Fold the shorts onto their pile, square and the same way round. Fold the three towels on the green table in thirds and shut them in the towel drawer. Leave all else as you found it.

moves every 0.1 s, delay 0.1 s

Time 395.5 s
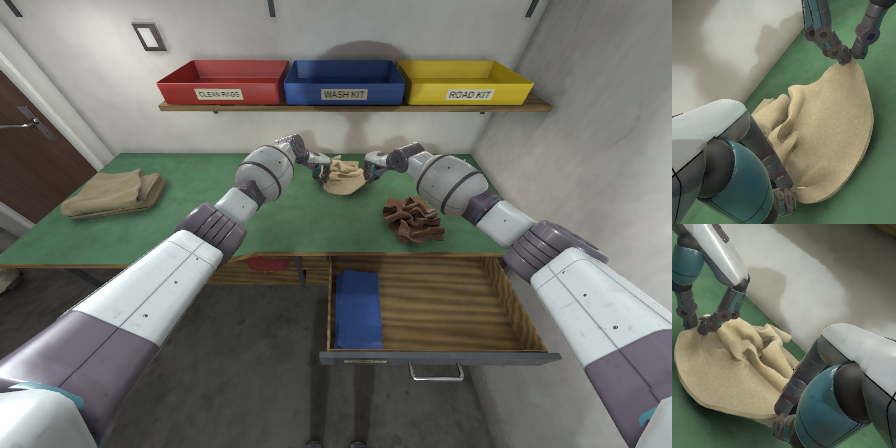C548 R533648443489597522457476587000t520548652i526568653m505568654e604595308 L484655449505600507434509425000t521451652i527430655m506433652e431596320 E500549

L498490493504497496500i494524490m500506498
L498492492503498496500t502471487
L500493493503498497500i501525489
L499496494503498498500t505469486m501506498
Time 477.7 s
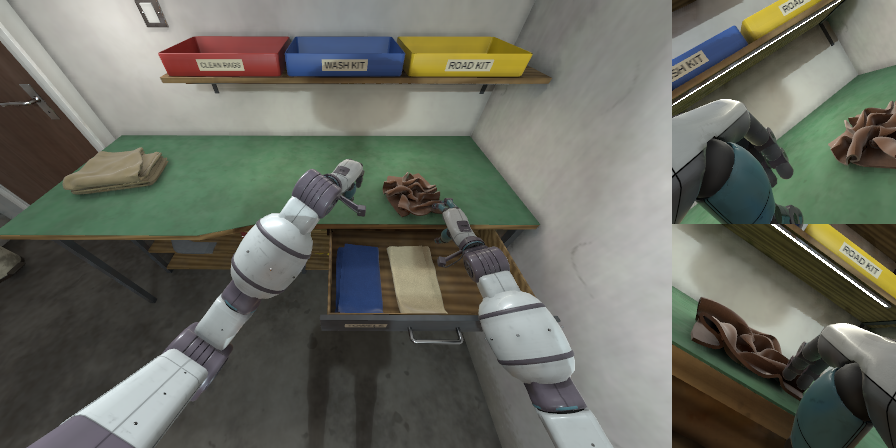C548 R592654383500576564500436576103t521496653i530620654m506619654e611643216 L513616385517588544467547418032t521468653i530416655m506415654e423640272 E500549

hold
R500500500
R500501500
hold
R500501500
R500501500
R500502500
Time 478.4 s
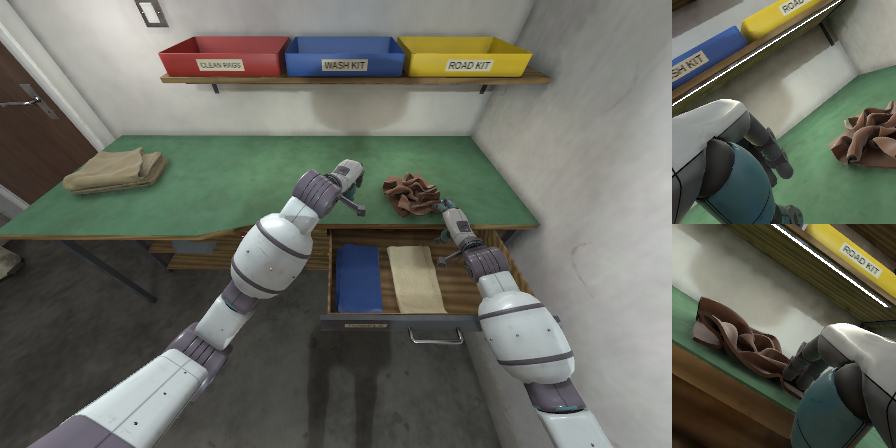C548 R592654383500576564500436576103t521496653i530620654m506619654e610644216 L513616385517588544467547418032t521468653i530416655m506415654e423640272 E500549

hold
R500501500
R500501500
hold
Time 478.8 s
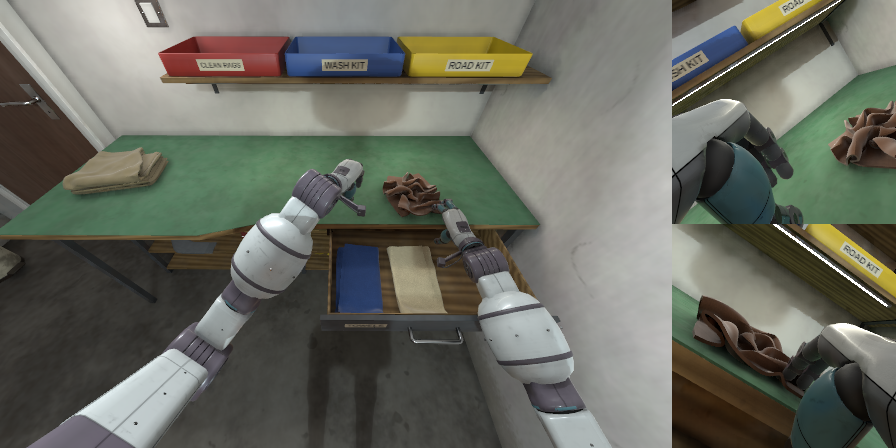C548 R592654383500576564500436576103t521496653i530620654m506619654e610644216 L513616385517588544467547418032t521468653i530416655m506415654e423640272 E500549

R500501500
hold
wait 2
R500501500
R500502500
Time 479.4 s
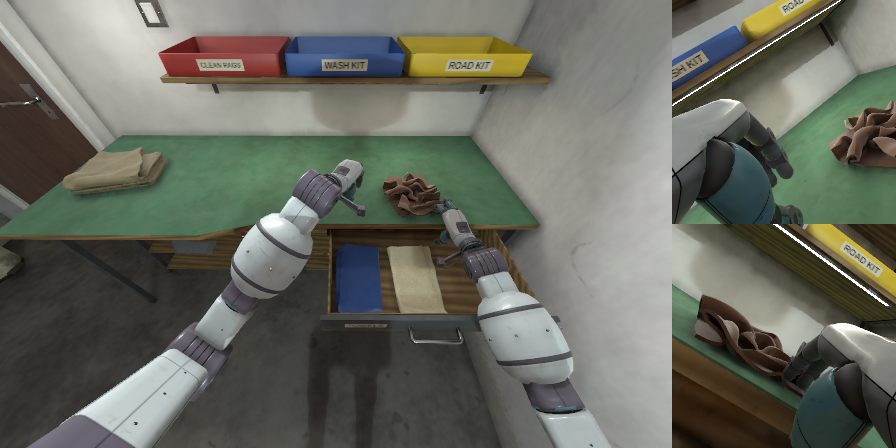C548 R592655383500576564500436576103t521496653i530620654m506619654e610644216 L513616385517588544467547418032t521468653i530416655m506415654e423640272 E500549

R500502500
hold
R500501500
R500502500
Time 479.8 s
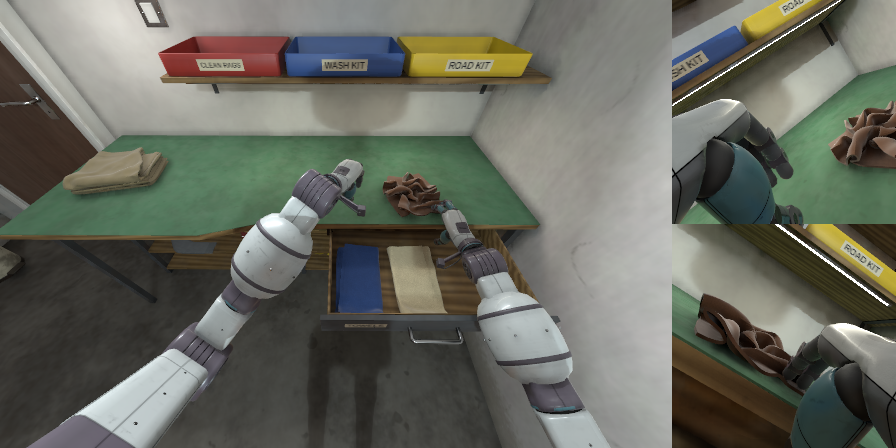C548 R592655383500576564500436576103t521496653i530620654m506619654e610644216 L513616385517588544467547418032t521468653i530416655m506415654e423640272 E500549

hold
hold
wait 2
R500501498m500501500
R500501494i500499501
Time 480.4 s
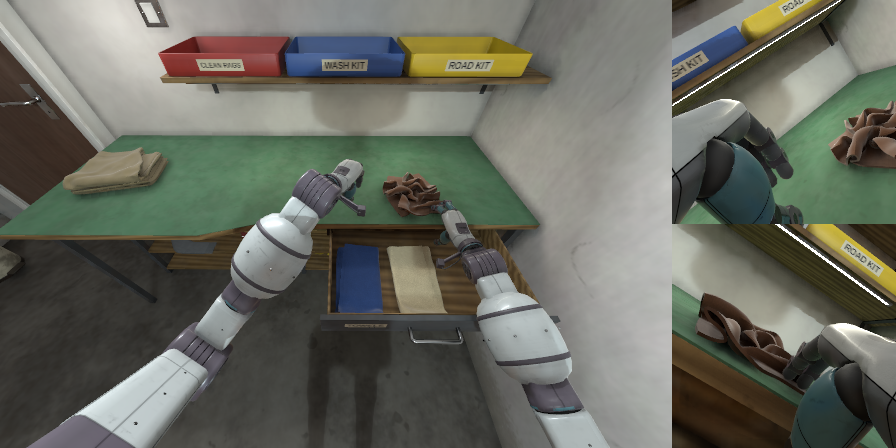C548 R592656383500576565500435576103t521496653i530620654m506620654e610644215 L513616385517588544467547418032t521468653i530416655m506415654e423640272 E500549

R500501490
R500500489
R500500490m501499500
R500501490i500498500
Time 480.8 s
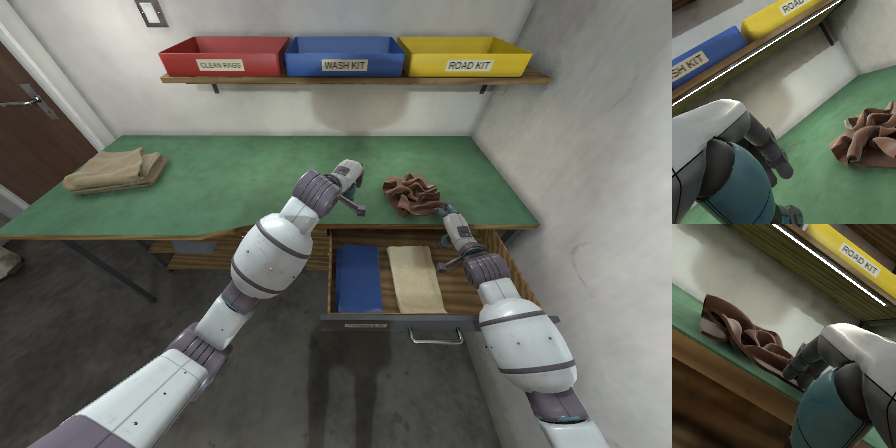C548 R592656379500576565500435576104t521496653i530621655m505621654e610644212 L513616385518588544467547418032t521468653i530416655m506415654e423640273 E500549

R500501490m500499500
R500501490
R500500490
R500500490
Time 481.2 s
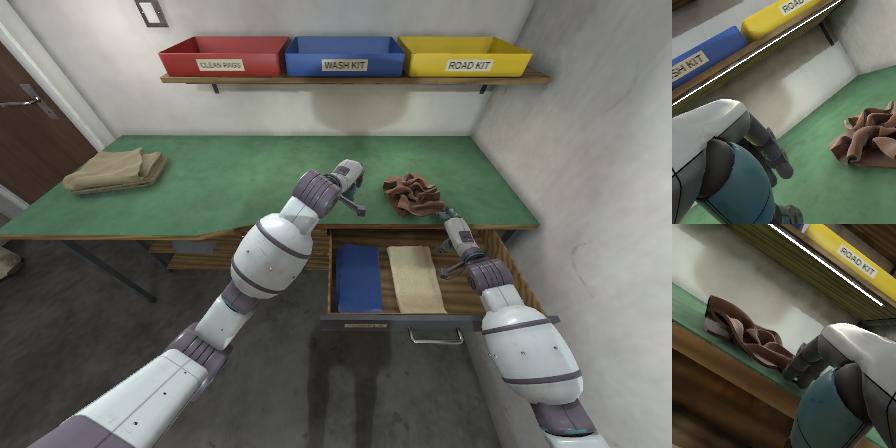C548 R592656375500576564500436576103t521496653i530619655m506620654e610644208 L513616385518588544467547418032t521468653i530416655m506415654e423640272 E500549

R500501490i500501500
R500501490
R500501490
R500502490
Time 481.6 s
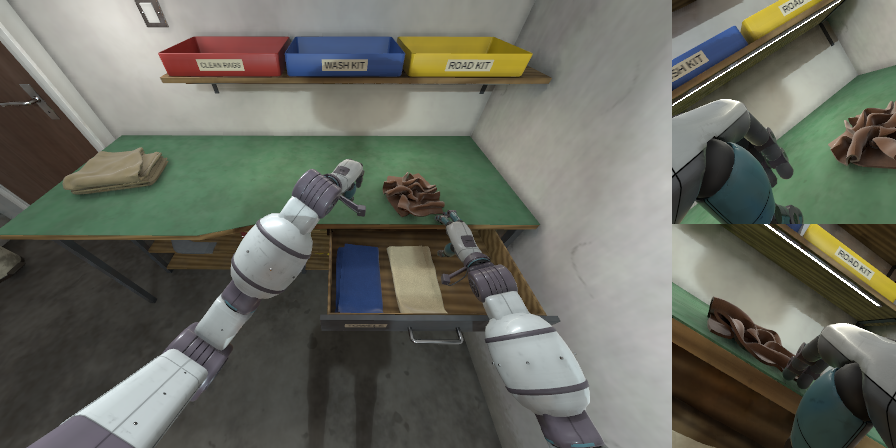C548 R592656371500576565500435576104t521496653i530620655m506620654e610644203 L513616385518588544467547418032t521468653i530416655m506415654e423640272 E500549

R500502490
R500500490
R500500492
hold
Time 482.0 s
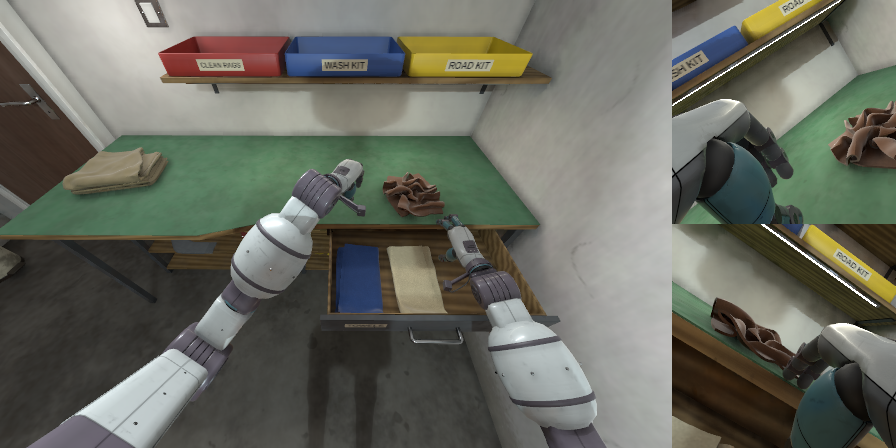C548 R592657366500576564500436576104t521496653i530620655m506620654e610643199 L513616385518588544467547418032t521468653i530416655m506415654e423640272 E500549

hold
hold
R499495502
R499490504500500499500
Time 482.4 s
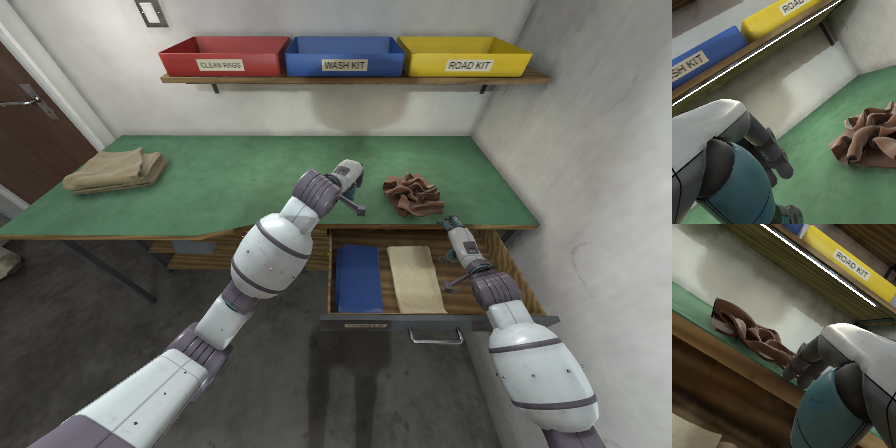C548 R592657366500577564500436577104t521496653i530620655m506620654e610643198 L513616385517588544467547418032t521468653i530416655m506415654e423640272 E500549

R499489509
R499493514
R500496519
R500497522
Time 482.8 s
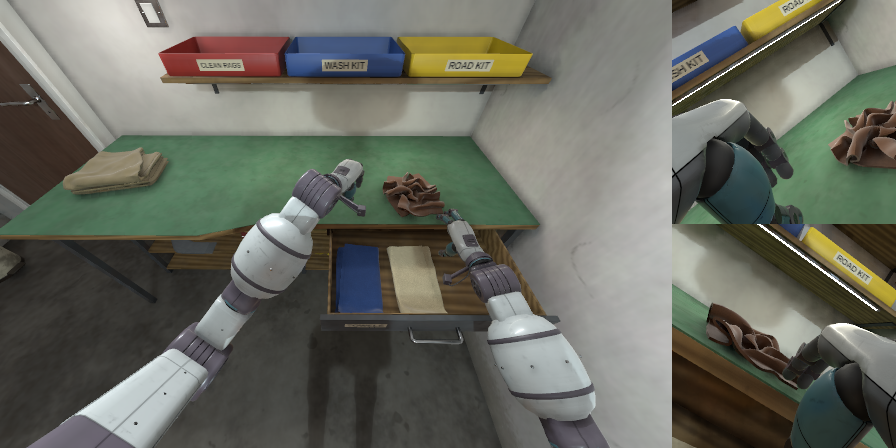C548 R592653371501576564500436576104t521496653i530620655m506620654e610643202 L513616385517588544467547418032t521468653i530416655m506415654e423640273 E500549

R500499523
R500501522
R501503518
R500506513
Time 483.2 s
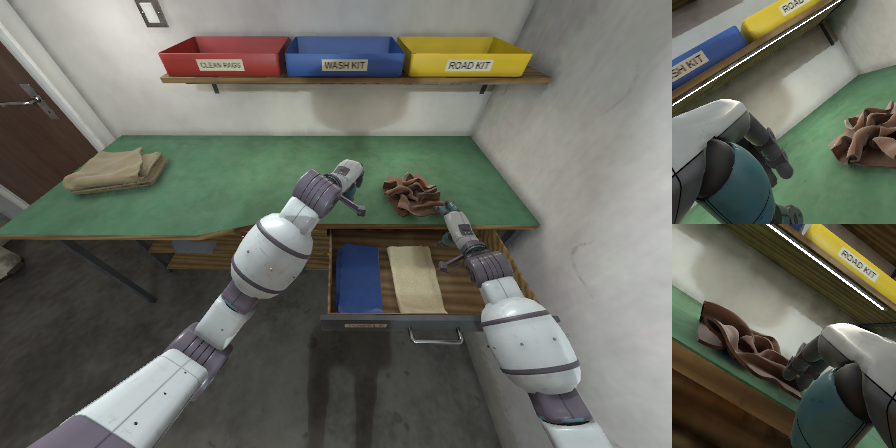C548 R592653380501577564500436577104t521496653i530620655m506620654e610644212 L513616385517588544467547418032t521468653i530416655m506415654e423640272 E500549

R499508507
R500508503
R500504500500500500500
hold
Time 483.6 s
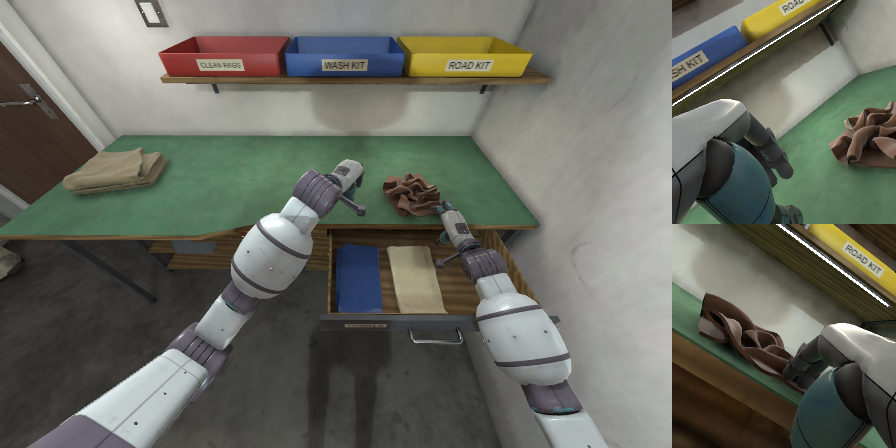C548 R592656383501576564500436576104t521496653i530620655m506620654e609644215 L513616385517588544467547418032t521468653i530416655m506415654e423640272 E500549

hold
Ri500499500
R500501500
R500502500
R500503500i500498500
hold
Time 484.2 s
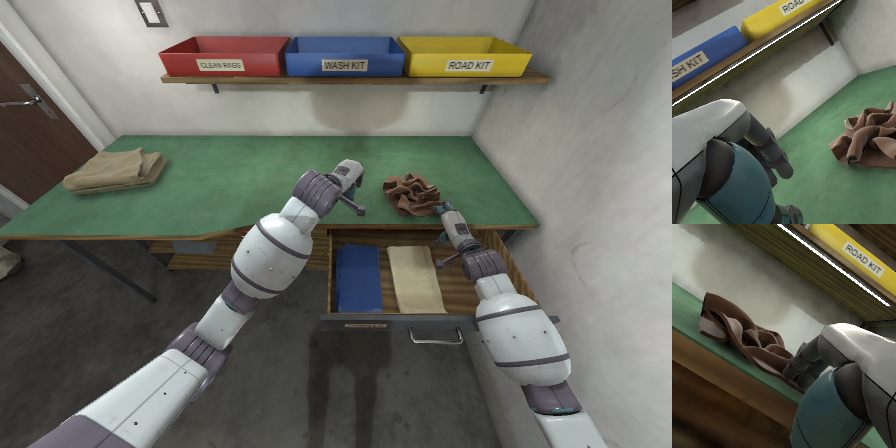C548 R592656383501576564500436576104t521496653i530621654m506621654e609644215 L513616385517588544467547418032t521468653i530416655m506415654e423640273 E500549

Rm500498501
hold
R500503500i500497501
hold
Ri500496501
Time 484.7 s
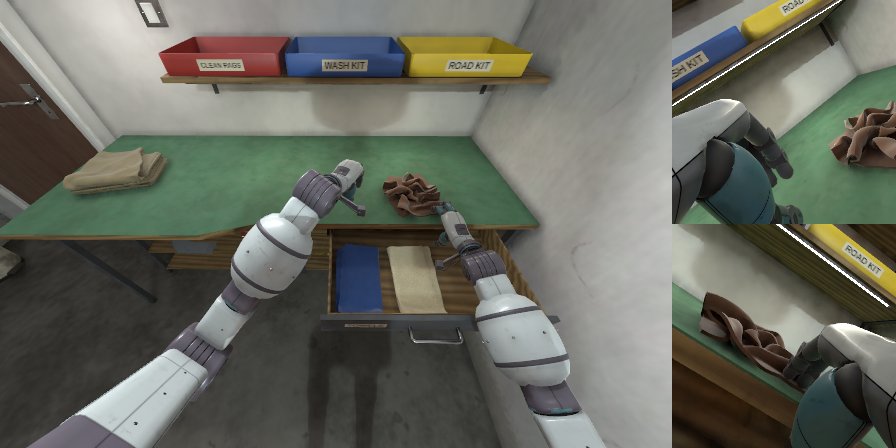C548 R592656383501576565500435576105t521496653i530621654m506621655e609645215 L513616385517588544467547418032t521468653i530416655m506415654e423640273 E500549

hold
Rm500497500
Ri500495500
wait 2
Ri500496501
hold
R500502498m501497500
R500503495
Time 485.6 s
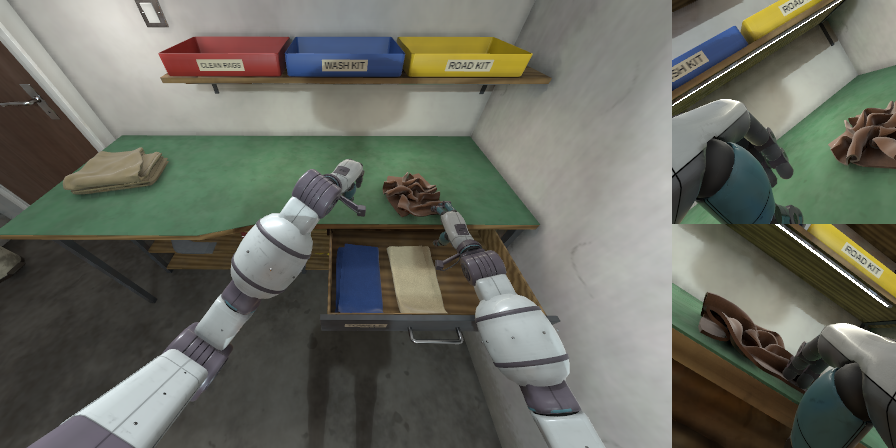C548 R592656383501576565500435576104t521496653i530620654m506621654e609645215 L513616385517588544467547418032t521468653i530416655m506415654e423640273 E500549

R500503494i500495501
R500502493m500496500
R500502493
R500502493i500494502
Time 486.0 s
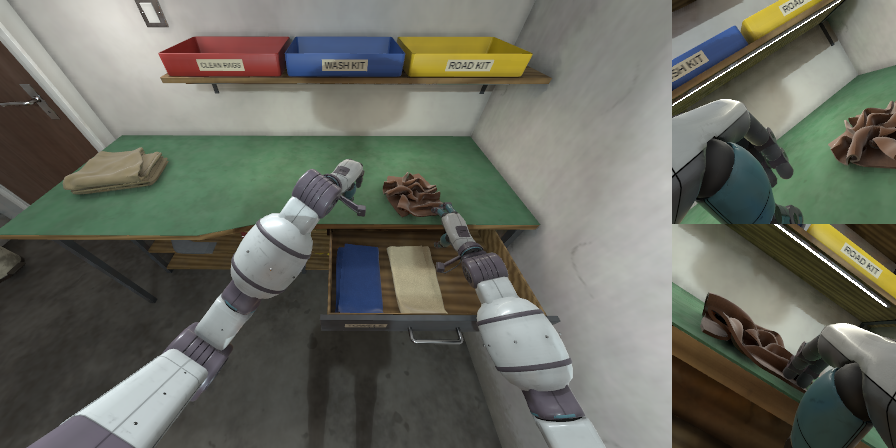C548 R592656380501576565500435576104t521496653i530621654m506621654e609645213 L513616385518588544467547418032t521468653i530416655m506415654e423640272 E500549

R500503493i500494502m500496501
R500503493
R500502493i500492501
R500503493m500495500
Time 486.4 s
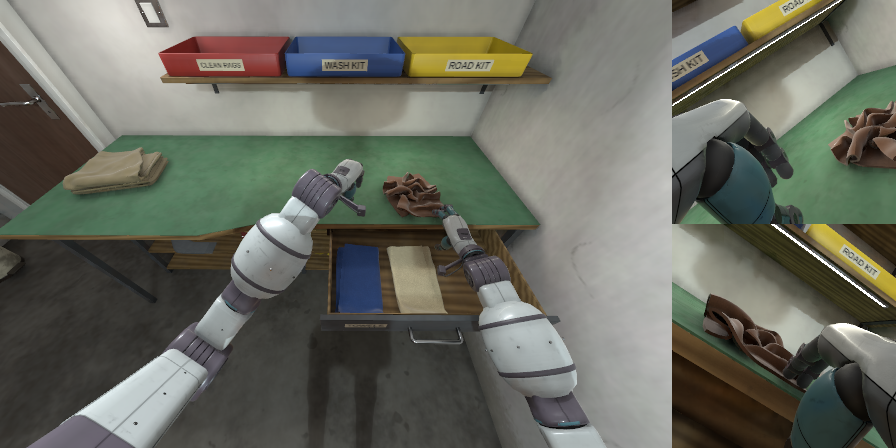C548 R592656378501576565500435576105t521496653i530622655m506621655e609644210 L513616385518588544467547418032t521468653i530416655m506415654e423640273 E500549

R500503493
R500503493m499495500
Ri500492501m499495500
hold
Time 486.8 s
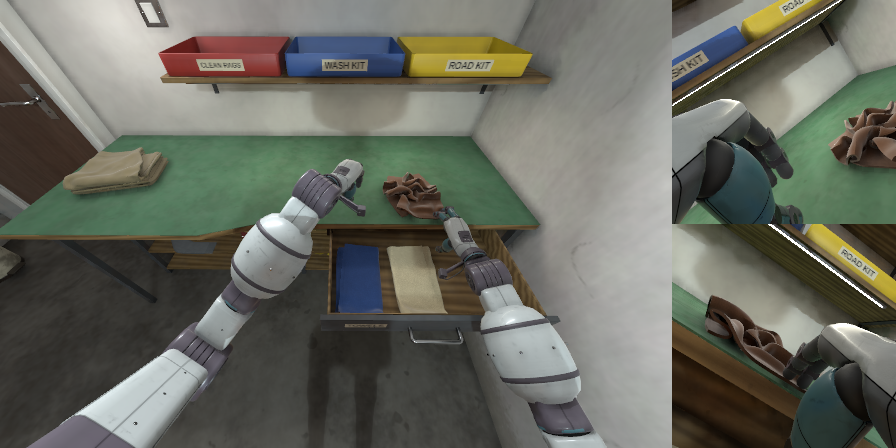C548 R592656376501576565500435576104t521496653i530621655m506620655e609644208 L513616385518588544467547418032t521468653i530416655m506415654e423640272 E500549

R500503499
hold
R500503498
R500503496m500496500
R500502493
R500502491
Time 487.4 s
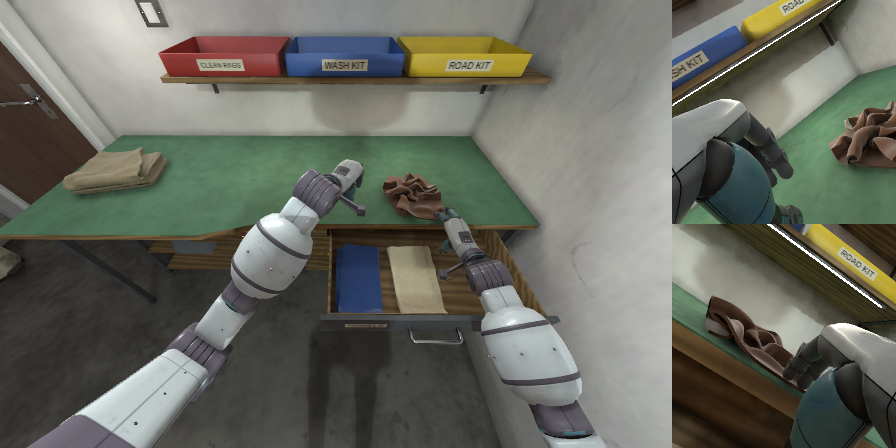C548 R592656375501576565500435576103t521496653i530620655m505620655e609644207 L513616385517588544467547418032t521468653i530416655m506415654e423640272 E500549

R500502491
R500502491
R500502491
R500502491
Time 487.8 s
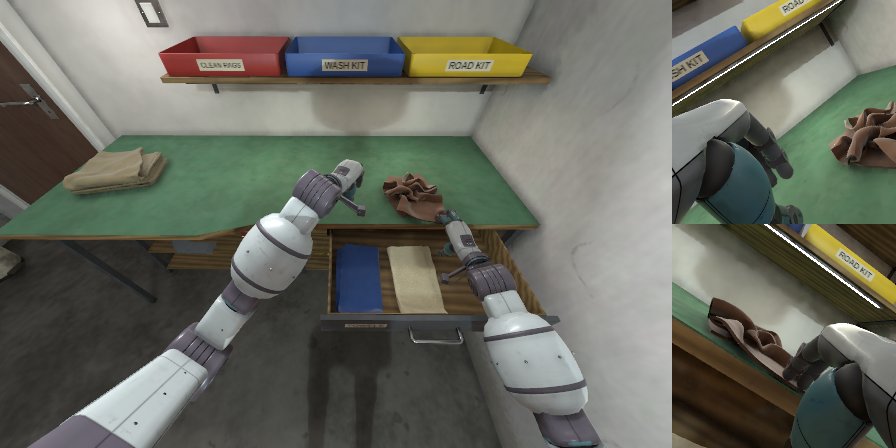C548 R592656371501576565500435576103t521496653i530619655m505619654e609644204 L513616385518588544467547418032t521468653i530416655m506415654e423640272 E500549

R500503491
R500502492m501498500
R500502492
R500502491
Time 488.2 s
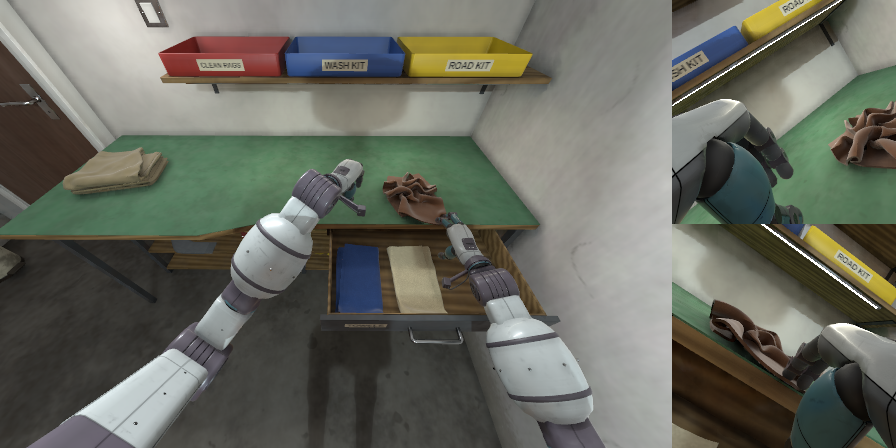C548 R592656368501576565500435576103t521496653i530619655m506619654e609644201 L513616385518588544467547418032t521468653i530416655m506415654e423640273 E500549

R500502491
Ri499494501m500499500
hold
Ri499497500
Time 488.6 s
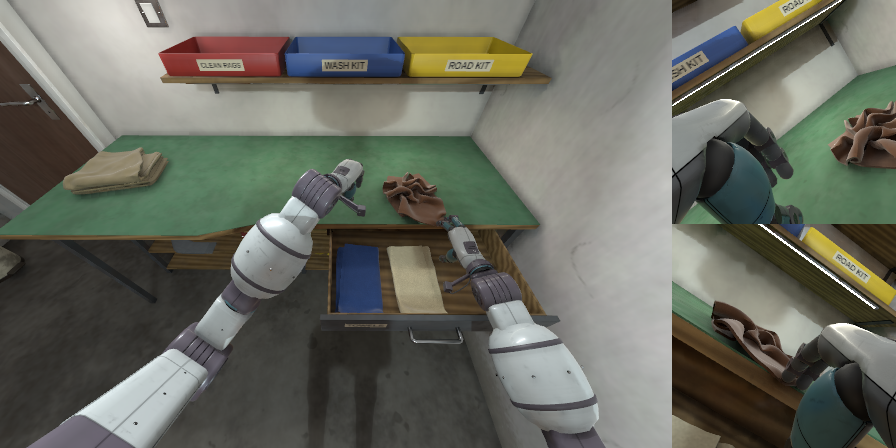C548 R592656366501576565500435576101t521496653i530616655m506618654e609643198 L513616385517588544467547418032t521468653i530416655m506415654e423640273 E500549

Ri500499500
Rm499498500
R499500500t500503500i500498500m500496500
R499497501t500507500i500495500m500493500
R499494502500500501500t500510500i500492500m500490500
R499492503t500511500i500490500m500489500
R499493504501499500500t500511500i500490500m500488500
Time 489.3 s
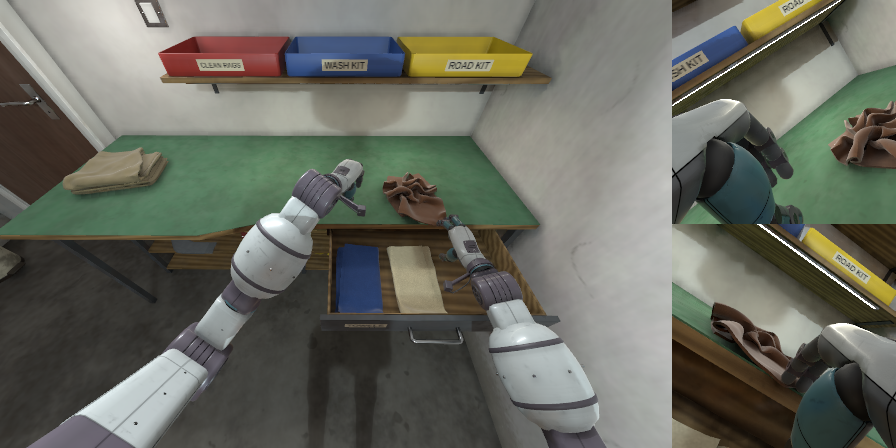C548 R592655366500576565500435576089t521503653i530612655m506612654e609643198 L513616385517588544467547418032t521468653i530416655m506415654e423640272 E500549

R499495506t500511500i500490500m500489500
R499497507501500500500t500510500i500490500m500489500
R499498507502500500500t500509500i500490500m500495500
R499498506t500508500i500495500m500495500
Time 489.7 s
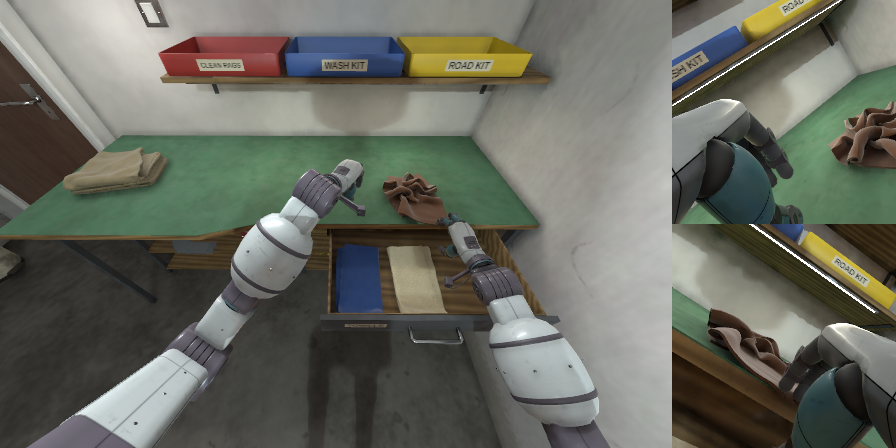C548 R591653368500576566500434576063t521515653i529599655m506598654e610643201 L513616385517588544467547418032t521468653i530416655m506415654e423640273 E500549

R499498506501500500500t500502500i500496500m500497500
R499498507501500500500t500503500
R498498507502500500500i500496500
R498498507t500507499i500493499m500498500
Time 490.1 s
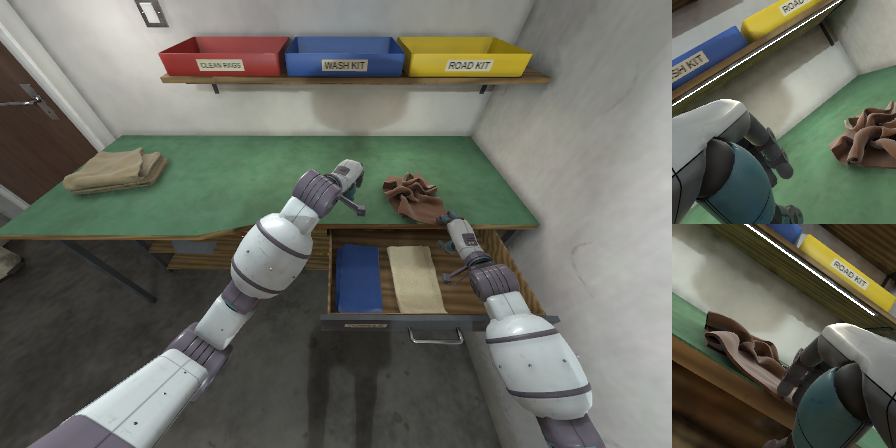C548 R591652371500574567500433574051t521521653i529593655m506593654e609644203 L513616385517588544467547418032t521468653i530416655m506415654e423640273 E500549

R498498506501500500500t500501500i500498500m500499500
R499498506501500500500i500503500m499500500
R499499506502500500500m500501500
R499500507
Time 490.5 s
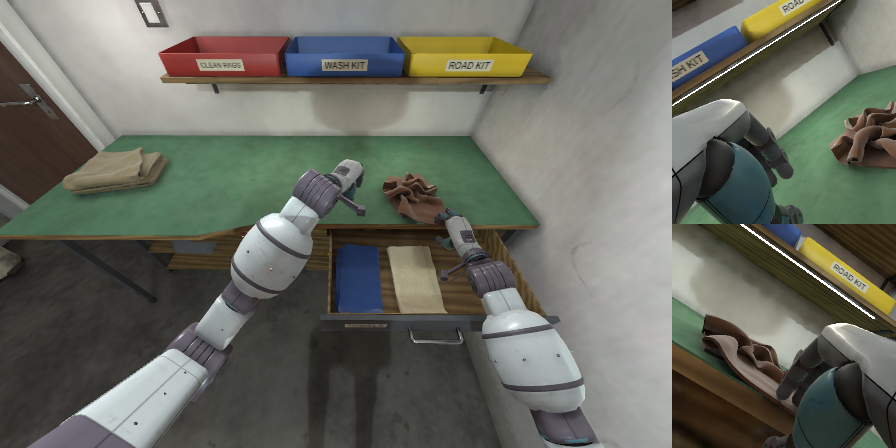C548 R590651374500573568500432573046t521525653i529590655m506592654e608645205 L513616385517588544467547418032t521468653i530416655m506415654e423640273 E500549

R498502506501500500500
R499502505501500500500
R500502504
R500502503502500500500
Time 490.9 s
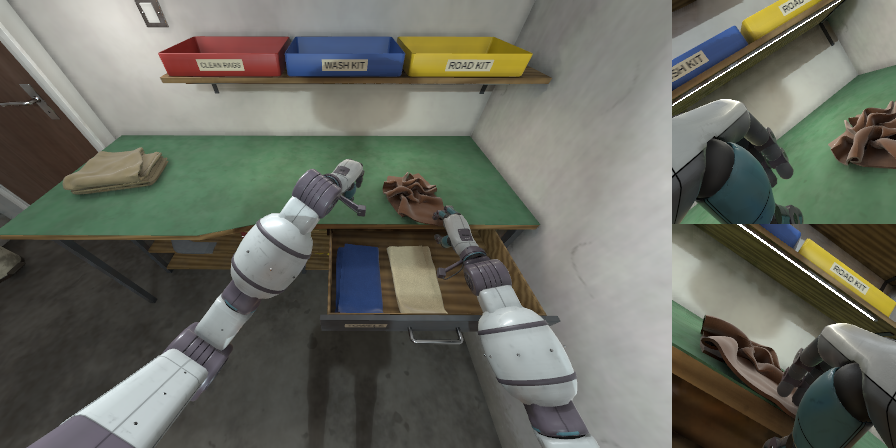C548 R589651376500572570500430572049t521524653i529593655m506593654e606646207 L513616385517588544467547418032t521468653i530416655m506415654e423640272 E500549

R500504501
hold
R500501500
hold
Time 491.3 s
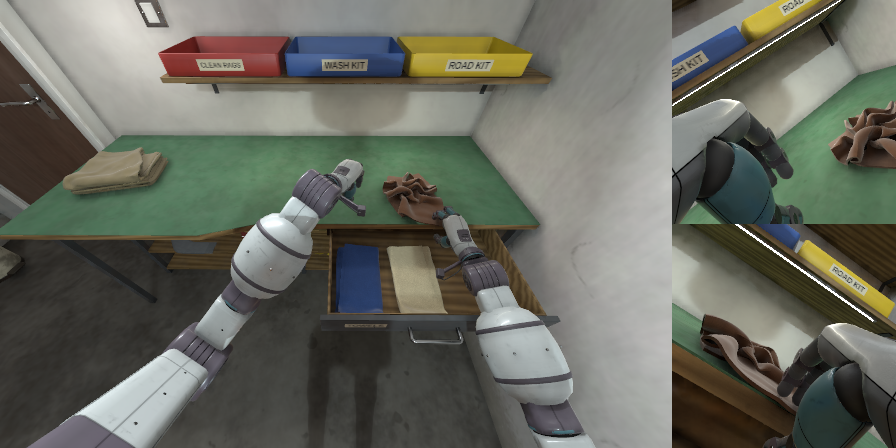C548 R589652377500570571500429570049t521524653i529593655m506593654e605646207 L513616385517588544467547418032t521468653i530416655m506415654e423640273 E500549

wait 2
R500502501i500499500
R500503501
R500503500
R500503500i501499500
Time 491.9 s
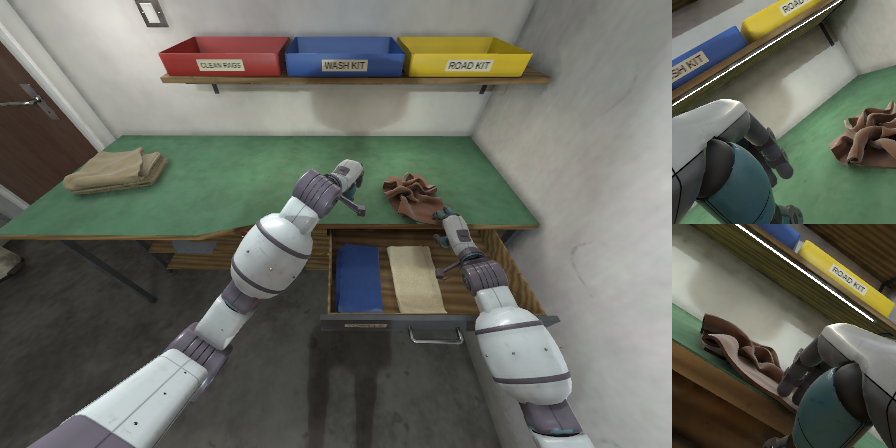C548 R589652377500570571500429570049t521523653i529593655m506593654e605647208 L513616385517588544467547418032t521468653i530416655m506415654e423640273 E500549

hold
Ri501499499
hold
R500503501i500498499m499499500
Ri500498500
hold
Ri500498500m500499501
hold
Ri500497500m500498501
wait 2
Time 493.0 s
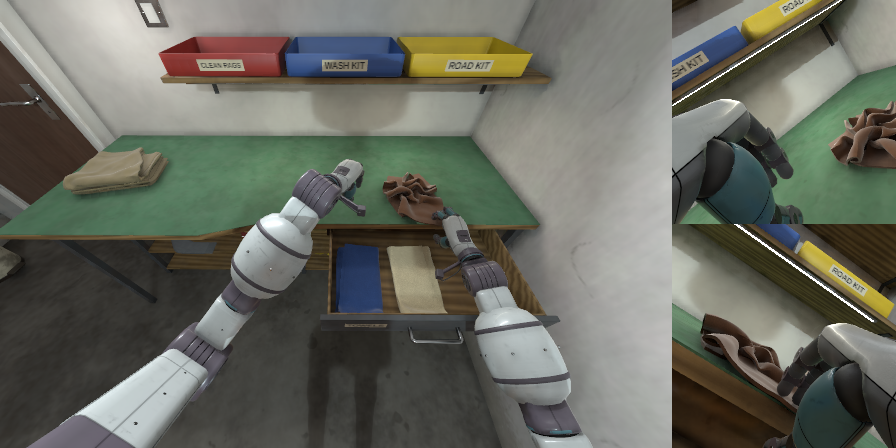C548 R589653377500570572499428570049t521523653i530593655m506592655e604647208 L513616385517588544467547418032t521468653i530416655m506415654e423640273 E500549

R500503499m500499500
R500503498
R500503496
R500503495
R500502495
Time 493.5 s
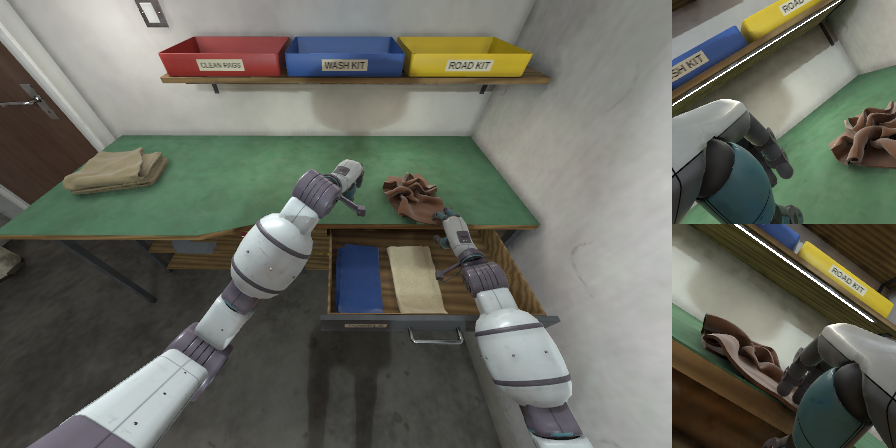C548 R589653376500570572500428570050t521523653i530593655m506595655e604647206 L513616385517588544467547418032t521468653i530416655m506415654e423640272 E500549

R501502495m500496499
R501503495i499496500
R500503495m500495498
R500502494
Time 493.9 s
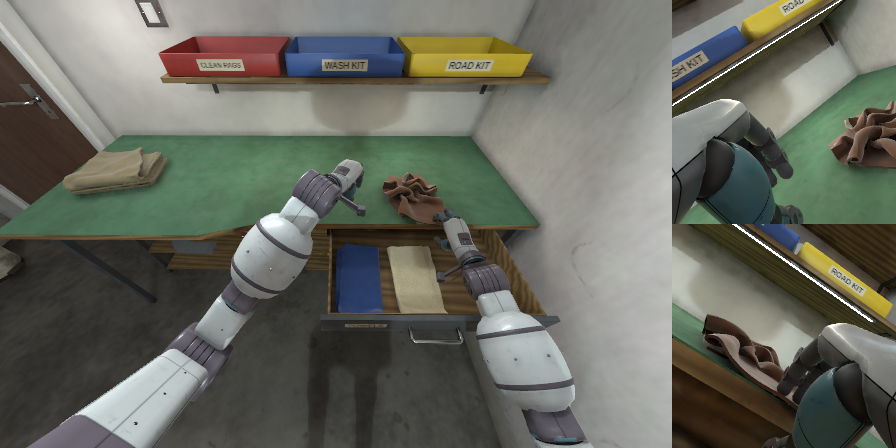C548 R589653375500570571499429570051t521523653i530594655m505595655e605647205 L513616385518588544467547418032t521468653i530416655m506415654e423640273 E500549

R500502494i500494499m501494498
R501503495m501494498
R501503495i500493499
R500502495i500493499
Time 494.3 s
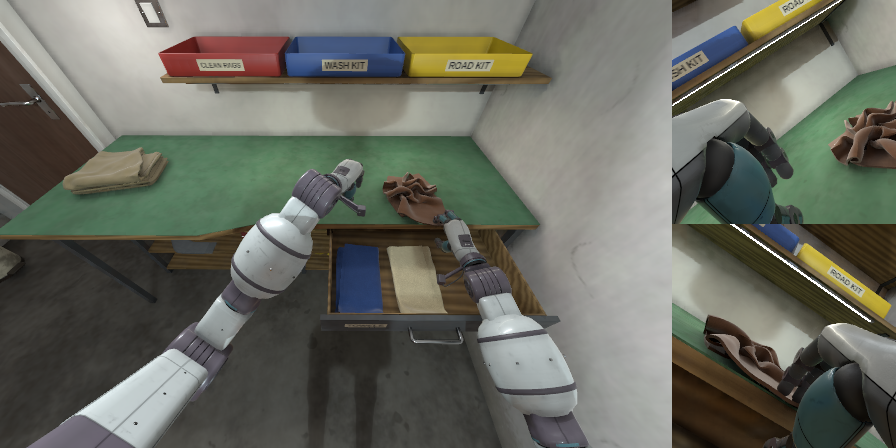C548 R589653373500570572499428570050t521523653i530594655m506594654e604646203 L513616385518588544467547418032t521468653i530416655m506415654e423640273 E500549

Rm500494499
hold
R501503499i501494499
Rm500497500
R501503499500501500500t500504500i500499500m499500500
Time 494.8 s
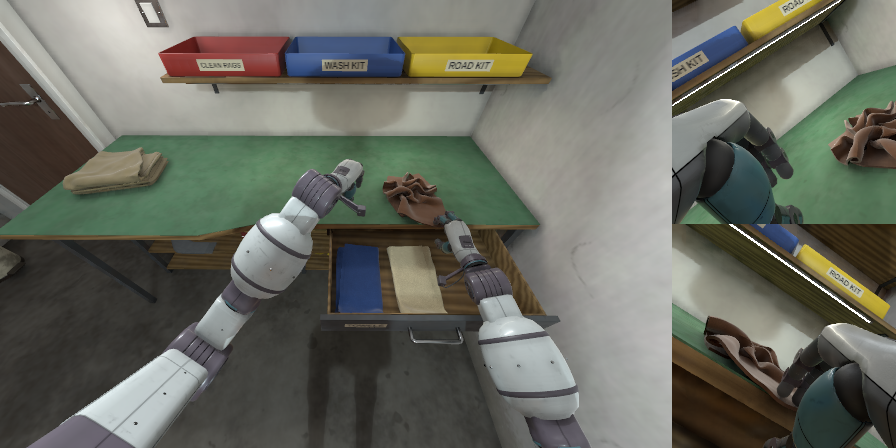C548 R589652372500570572499428570048t521523653i530592655m506592654e604646202 L513616385517588544467547418032t521468653i530416655m506415654e423640273 E500549

Rt500505500
R500501500501501501500t500505500i499500500m500501500
R501500501t500505500
R501500502t500505500
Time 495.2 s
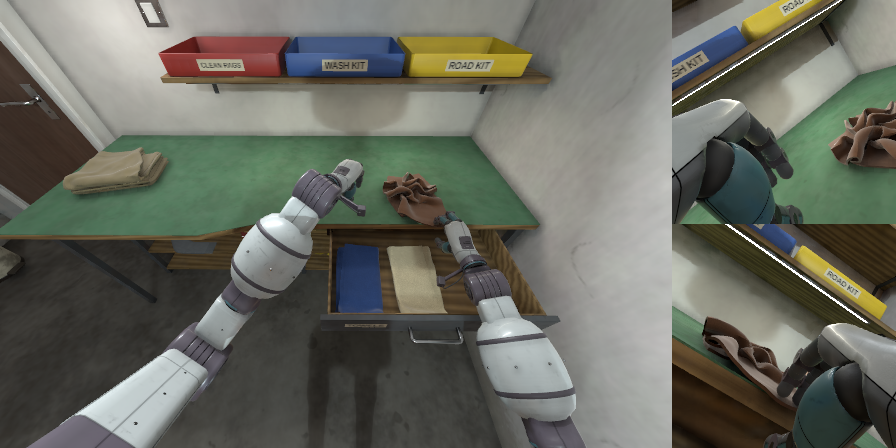C548 R589652372500569573501427569044t521528653i530592655m506593654e603647202 L513616385517588544467547418032t521468653i530416655m506415654e423640273 E500549

R500499502500500500500t500505500
R500498502501500500500t500504500i501500500
R500498501t500504500
R500498501t500504500
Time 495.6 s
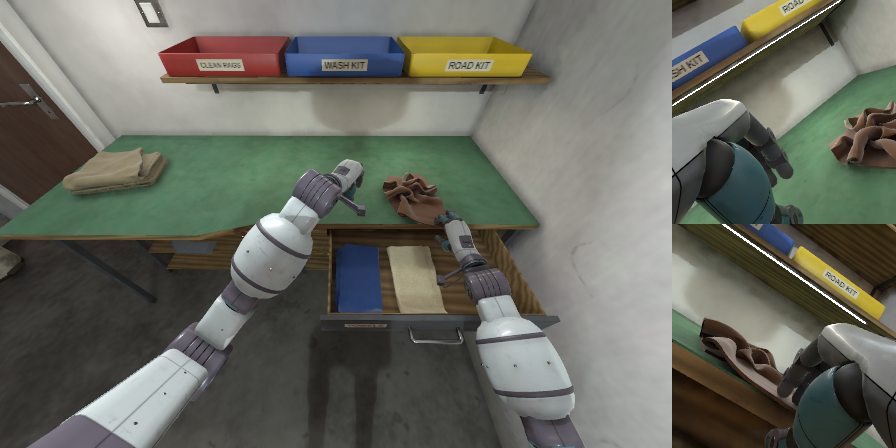C548 R589652373500568573501427568038t522533653i530592655m506593654e602648202 L513616385517588544467547418032t521468653i530416655m506415654e423640273 E500549

R500498501501500500500t500504500
R500498502t500504500
R500499501t500504500
R500498501501500500500t500504500
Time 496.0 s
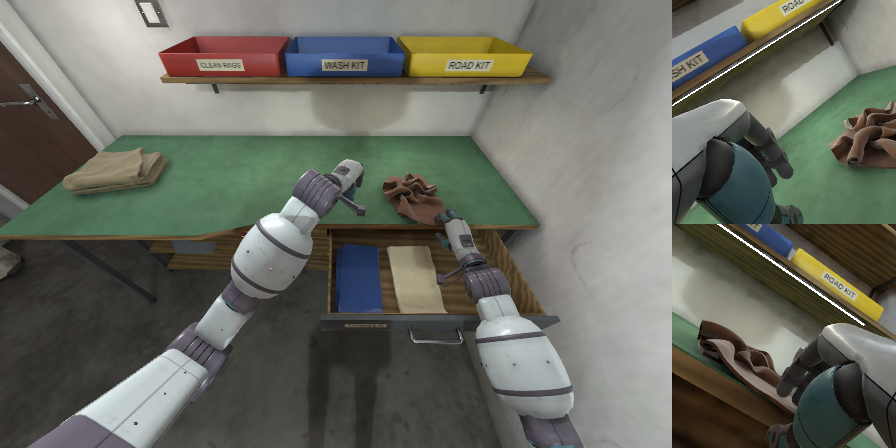C548 R589651373500567574501426567034t522538653i530592655m506593654e602648202 L513616385517588544467547418032t521468653i530416655m506415654e423640273 E500549

R500497501t500504500
R500497501t499504500
R500497501501500500500t499504500
R500498500t500504500
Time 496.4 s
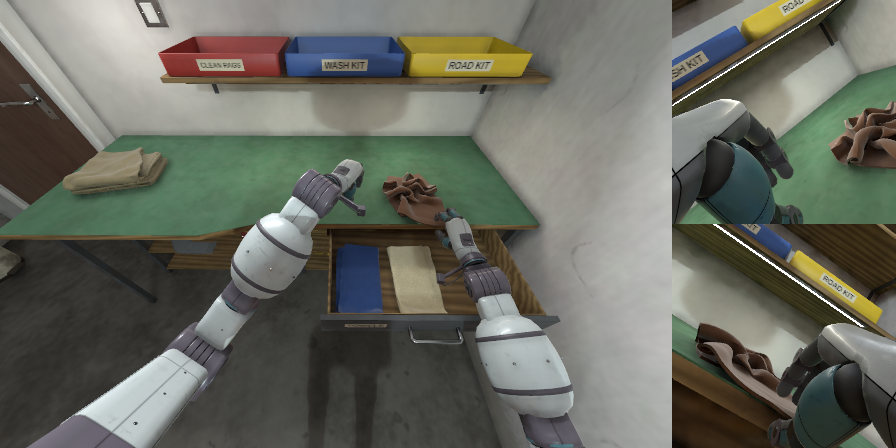C548 R589650374500567575501425567029t522543654i530592655m506593654e602648203 L513616385517588544467547418032t521468653i530416655m506415654e423640273 E500549

R500498500t500504500
Rt500504500
Rt500504500
Rt500504500
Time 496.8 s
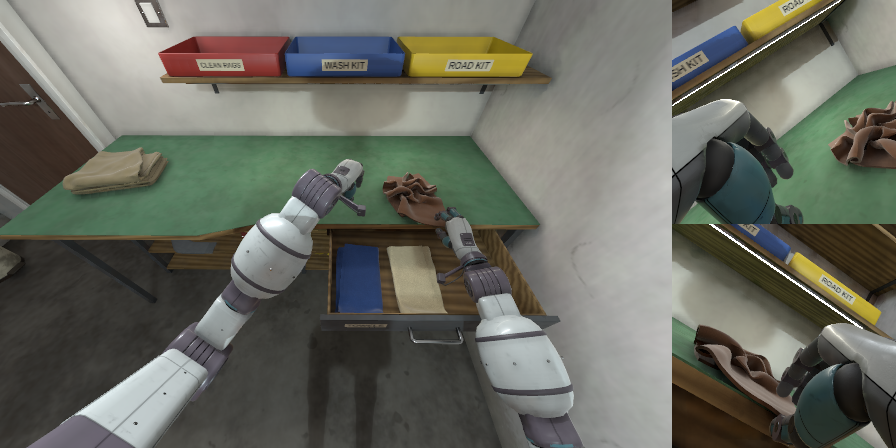C548 R589649374500566575501425566024t521547654i530592655m506593654e601648203 L513616385517588544467547418032t521468653i530416655m506415654e423640272 E500549

Rt500500499i500499500
Rt501508496i499493499m500496499
Rt500501500i500499500m500499500
Ri500497500m500496500
Rt499497502i500497501m500496501
